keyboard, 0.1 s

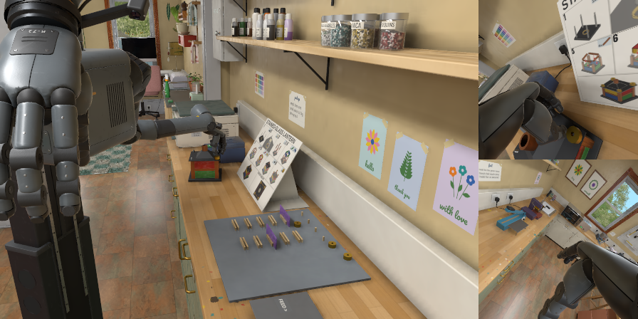R -160 129 335, -1 100 0, 19 0 -98, 96, tips 17 -13 122, 29 106 123, 6 107 125, -18 107 121. L -97 536 1666, 0 100 0, -47 0 -88, 25, tips 14 -27 123, 25 -68 125, 6 -68 125, -13 -40 66. Base. Camera 660, 0 32 95, 100 0 0

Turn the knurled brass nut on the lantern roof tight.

L> d5 s2 B 0 0 0.1
